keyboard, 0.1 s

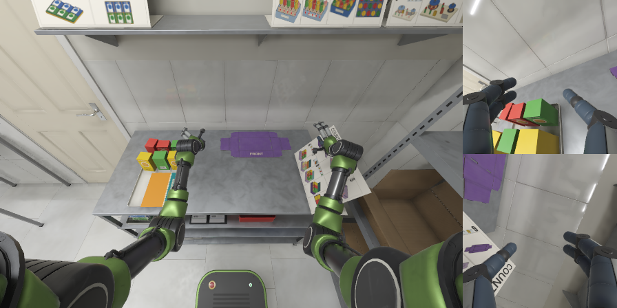R 438 583 622, -10 16 98, -39 -92 11, 74, tips 0 -46 146, 12 45 147, -12 45 147. L -221 667 691, -37 31 88, 75 66 8, 73, tips 0 46 145, 12 -45 147, -12 -45 147. Base. Head 0 50. Camera 1744, 0 77 64, 100 0 0

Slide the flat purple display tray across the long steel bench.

R> a11 f4 w13 i1 e3 j8 L> d15 r4 w18 q2 l6 z2
